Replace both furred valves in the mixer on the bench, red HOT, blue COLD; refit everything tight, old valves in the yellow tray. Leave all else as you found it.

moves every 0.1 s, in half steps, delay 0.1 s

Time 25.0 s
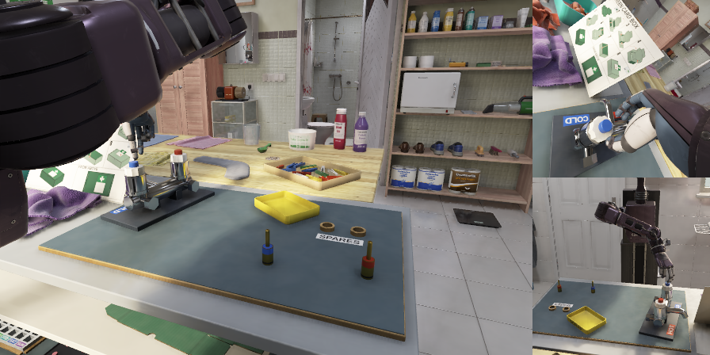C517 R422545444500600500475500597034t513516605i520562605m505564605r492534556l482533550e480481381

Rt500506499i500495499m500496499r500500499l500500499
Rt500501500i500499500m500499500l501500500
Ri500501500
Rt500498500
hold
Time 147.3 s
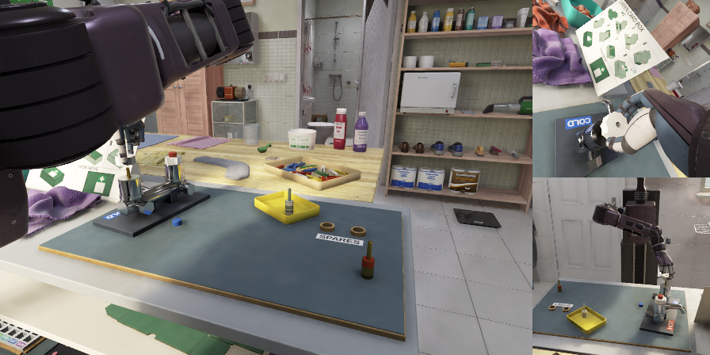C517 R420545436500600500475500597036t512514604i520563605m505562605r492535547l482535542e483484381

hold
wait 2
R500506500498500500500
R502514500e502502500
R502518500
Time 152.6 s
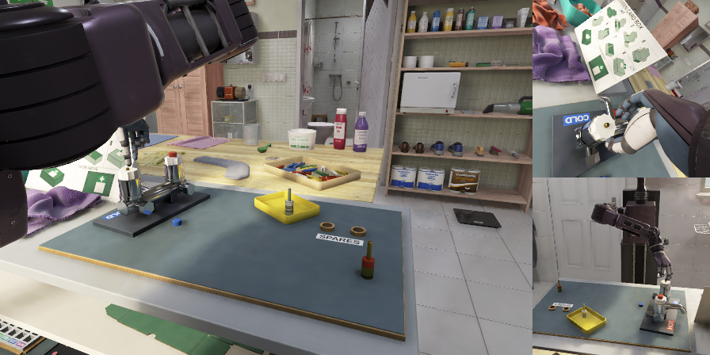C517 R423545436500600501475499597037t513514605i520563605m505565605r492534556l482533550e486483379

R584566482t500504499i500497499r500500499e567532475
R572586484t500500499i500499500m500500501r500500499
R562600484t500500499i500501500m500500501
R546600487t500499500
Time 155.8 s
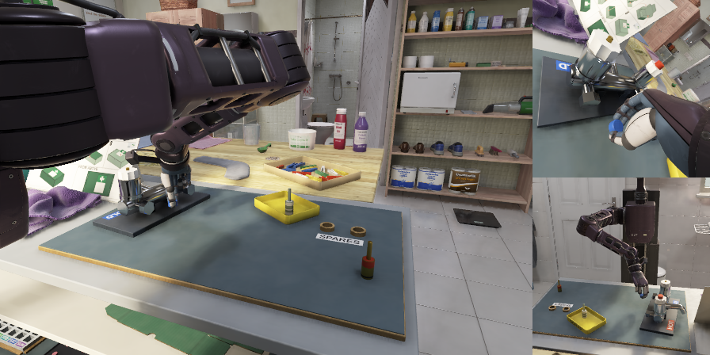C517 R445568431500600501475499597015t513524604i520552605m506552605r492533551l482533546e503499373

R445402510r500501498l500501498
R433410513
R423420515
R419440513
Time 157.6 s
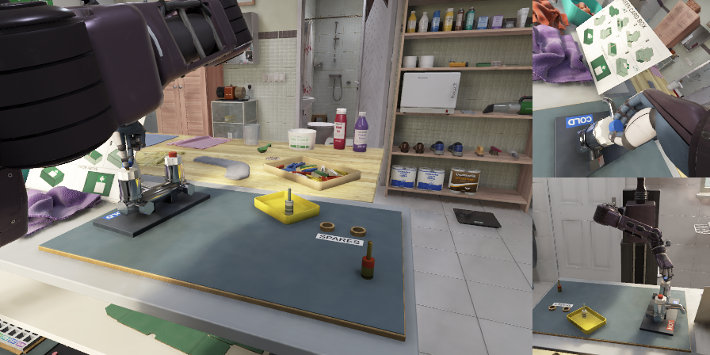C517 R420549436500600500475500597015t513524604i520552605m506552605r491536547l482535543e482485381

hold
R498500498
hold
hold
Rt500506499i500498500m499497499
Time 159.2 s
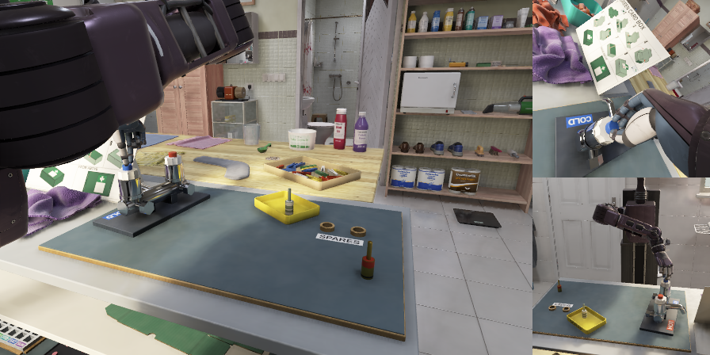C517 R420547436500600500475500597007t513528605i520548606m506548606r492534555l482533550e483484381

Rt503523490i497488495m499489494r500500498l500500499
Rt500501500i500501500m500501500r500500501l500500501
R500506500r500500501l500500501
R500514500i501503501r500500501
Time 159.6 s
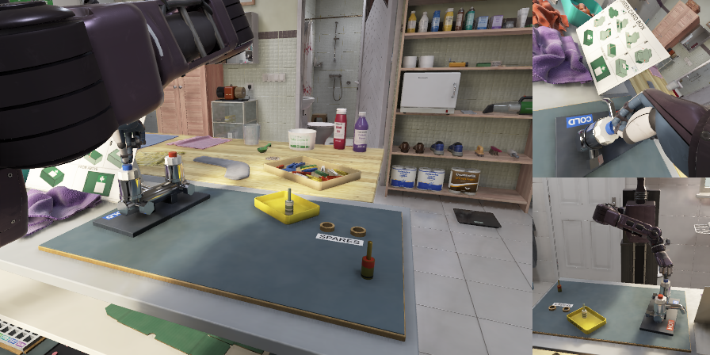C517 R420547436500600500475500597000t513537602i519544605m505543603r492534555l482533549e483484381

R502520500
R502528498
R502534500t499497502
R504540499i500502501e495516505
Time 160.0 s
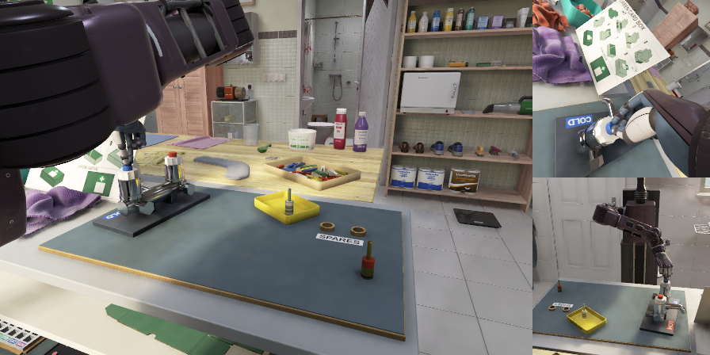C517 R420547436499600501475499597000t513534604i520546605m505546605r492534556l482533550e483485381

Rt499496502
R502542502i501502501m500501501
Rt499494501
Rt499493501
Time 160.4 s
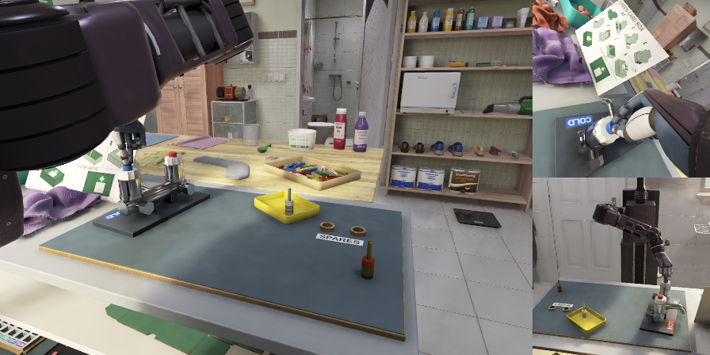C517 R420547436499600502475498597000t513535604i520546605m505547605r492534556l482533550e483484381

Rt499492502
R502534500
R500520500i501504501m500502501
R498508502t498492502
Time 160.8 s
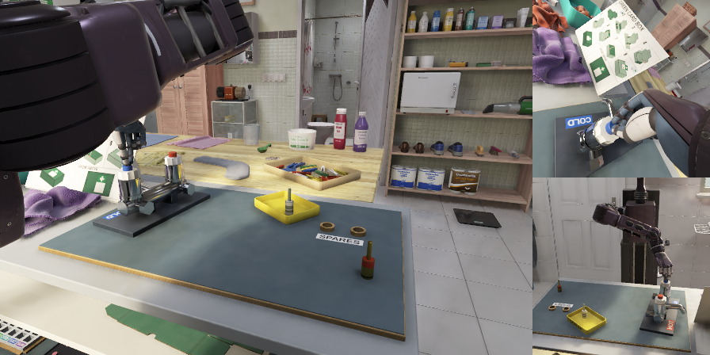C517 R420547436499600501475498597000t513534604i520546605m505547605r492534556l482533550e483484381

R496496503t498491502m500502501
R496492501t498478501i501516500m500515501
R496492499t499480500i500520499m500518500
Rt501491499i499512499m500511499
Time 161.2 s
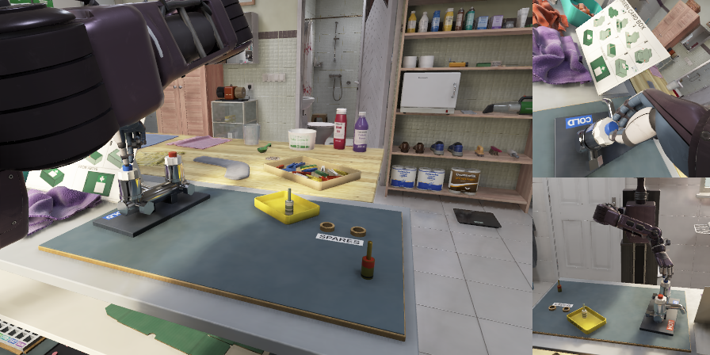C517 R420546436500600500475500597030t511517606i521559605m505559606r492534556l482533550e482484381

Rt501500499i499502500m500503499
Rt501504500m500499500
Rm500499500
R500504498t500501500i500499500
R500512498
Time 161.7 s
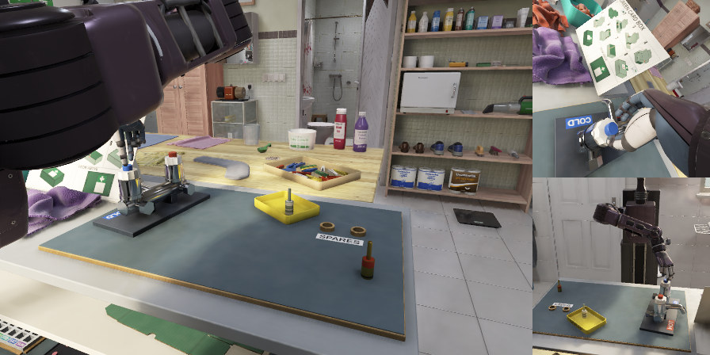C517 R419546436500600500475500597031t513517605i520561605m505561605r492534556l482533550e482483381

R500518498t500507499i500495500m500495500
R498520498t500506500
R498516498t500505500i500495500m500495500
Rt500504500i500495500m500495500
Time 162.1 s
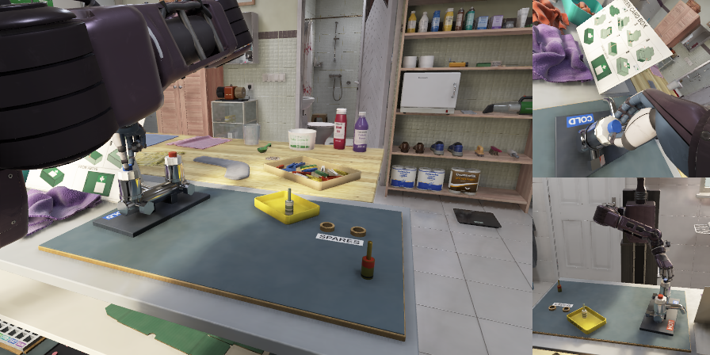C517 R420550436500600500475500597021t513523605i520557605m505557605r492534556l482533550e482486381

Rt500504500i500495500m500495500
Rt500500499i500495500m500495500
Rt500502499i500499499m500499499
Rt501508498i499497499m500497498r500500499l500500499
Rt501513497i499496498m500496498r500500497l500500498
Rt501513496i499495498m500495498l501500498
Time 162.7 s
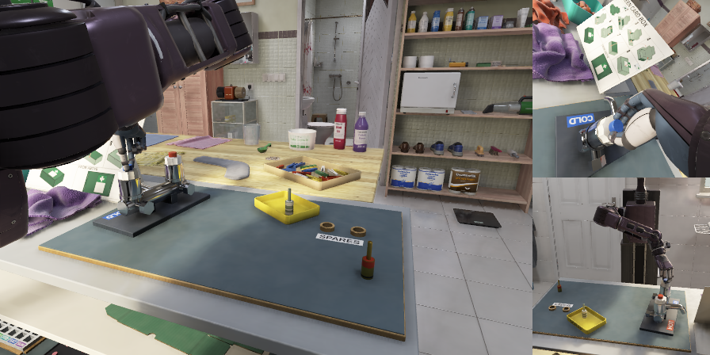C517 R420550436500600500475500597016t513524604i520553605m505553605r492534555l482533550e482486381

Rt501512497i499494498l501500498
Rt501510497i499495499r500500498l501500498
Rt501508498i500496499m500496498r500500498
Rt500506498i500497499m500497499r500500498l500500498
R498498500t500505499r500500498l500500498
R498496500t500505499m500498499r500501498
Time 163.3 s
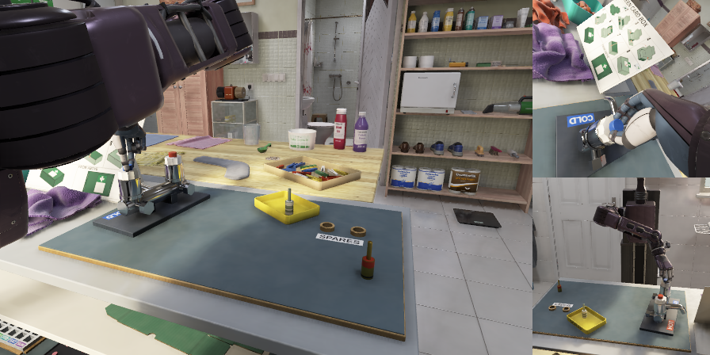C517 R420550436500600500475500597016t513525604i520553605m506553605r492534551l482533546e482486381

R498494498t500504499i499498500l500501499
R498492498r500501500l500501500
Rm500498500r500500501
Rl500500501
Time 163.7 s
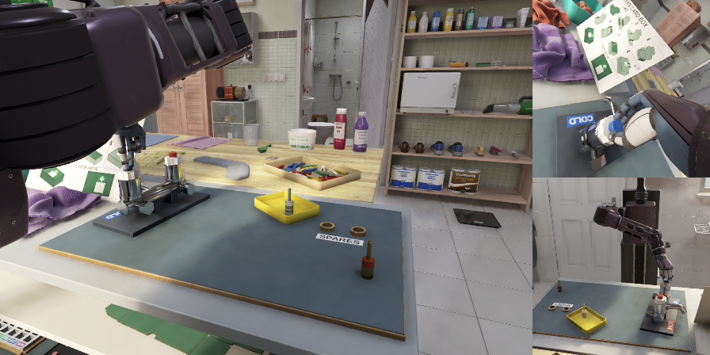C517 R420550436500600500475500597017t512524604i520554606m506554606r492534550l482534545e482486381

Rt501504499i500498499r500500501l500500501
Rr500500501
Rl500500501
Rt500502500i500499500m500499500
R498494498t499500500i500500501m500501500r500500499l500500499
Rt500498500i500502500m500502500l500500499
Rt500496500i500504500m500504500
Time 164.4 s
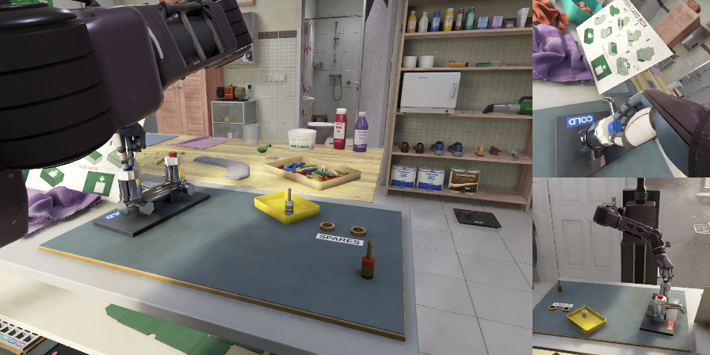C517 R419549436500600500475500597019t512522605i520554606m506555606r492534551l482534546e482485381

R500490498t500494500i500507500m500507500r500500501l500500501
R500476498t500496500r500499502l501499502
R500464498r500499503l501499502e499474494
R498462498l501499502
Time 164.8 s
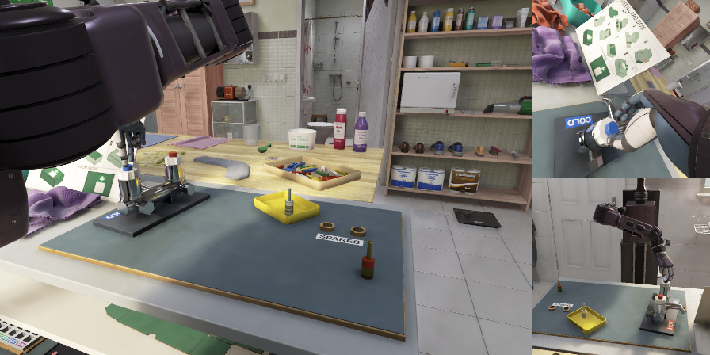C517 R420545436500600500475500597031t512518605i520561606m506561606r492534552l482533547e482483381

R498470498r500500502
Rl500500502
Rr500500502
R498500498
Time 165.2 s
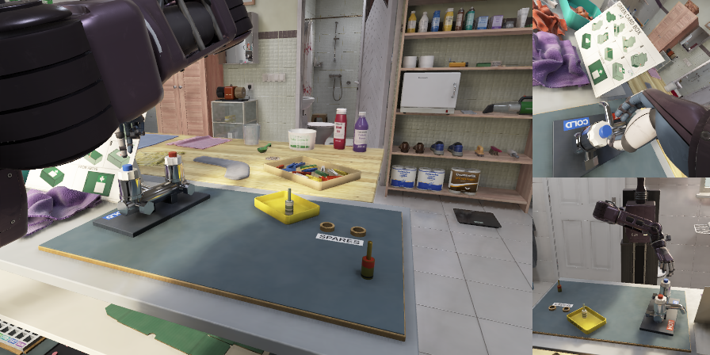C517 R420541436500600500475500597031t512517605i520561606m506562606r492533555l482533550e482480380

hold
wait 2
B500504499
B501514497
B501529494
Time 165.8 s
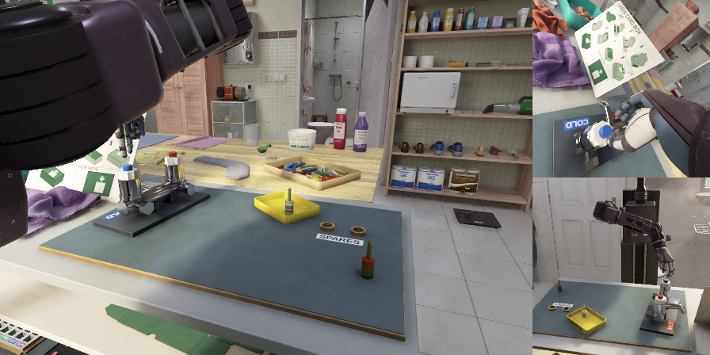C517 R419541437500600500476500597031t512517605i520561606m506562606r492533556l482533550e481480380

B502544490
B503555488
B504561487
B504561487
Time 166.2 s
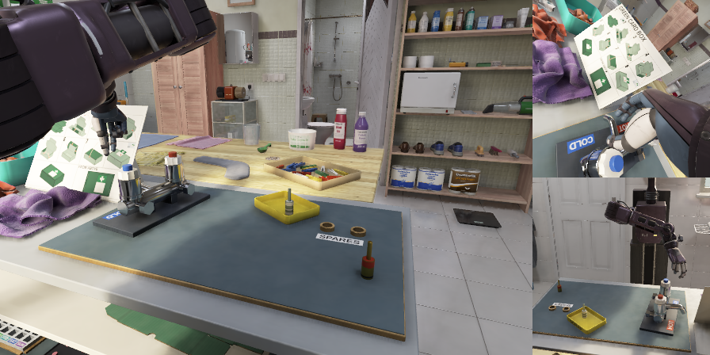C517 R402542444500600500479500598031t512517605i520561606m506562606r492533556l482533550e463481386

B503557487
B503550488
B502537491
B501523495
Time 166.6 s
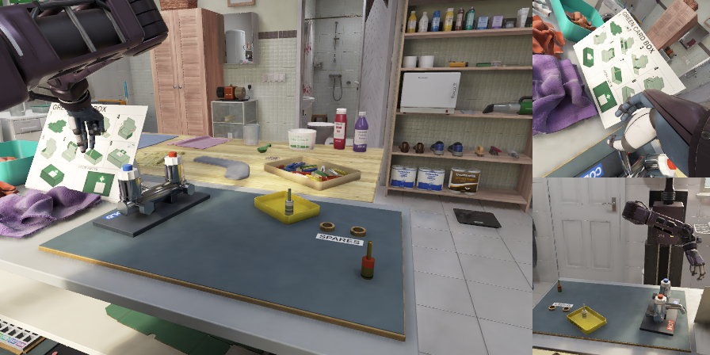C517 R387542451500600500482500598031t512517605i520561606m506562606r492533556l482533550e447480391

hold
hold
hold
hold
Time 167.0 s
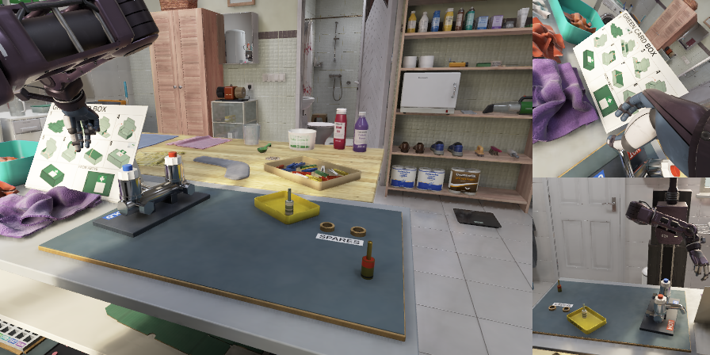C517 R386541452500600500482500598031t512517605i520561606m506562606r492533556l482533550e445480391

hold
hold
hold
hold
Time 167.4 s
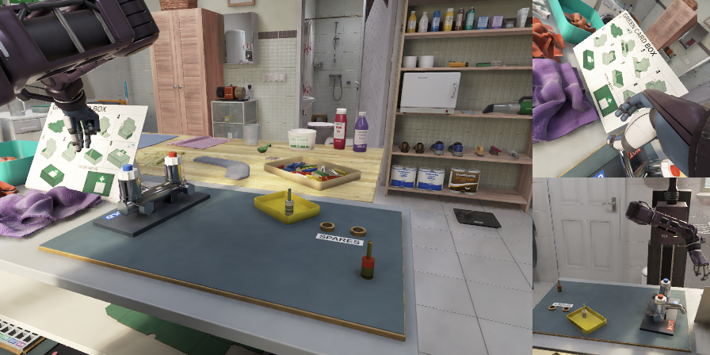C517 R386542452500600500482500598031t512517605i520561606m506562606r492533556l482533550e445480391

R513498504
R530498509500504500500
R556498518500510500500
R578498524500516500500
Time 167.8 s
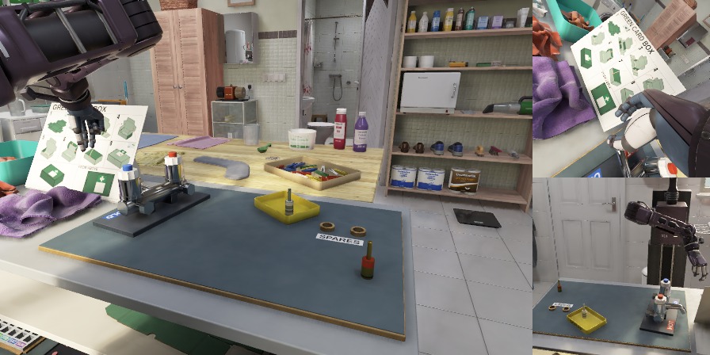C517 R390541453500600500484500599031t512517605i520561606m506562606r492533556l482533550e446481391

R593498531500518500500
R600498534500522500500e537504481
R602500534500524500500e532504484
R602500534502524498500
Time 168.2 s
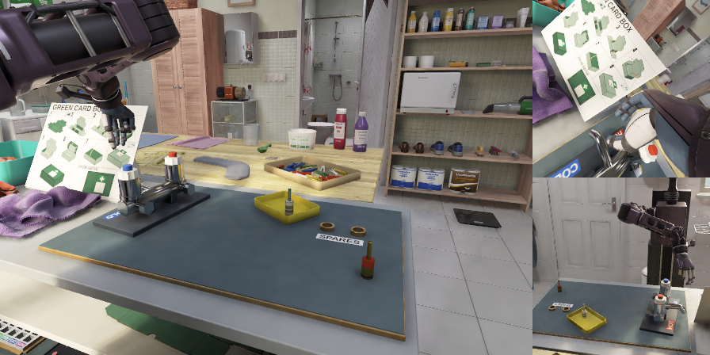C517 R408541459499600500497500600031t512517605i520561606m506562606r492533556l482533550e454482387

R602504534502524498500
R600510532500522498500
R589514528500520500500
R570516523500514500500
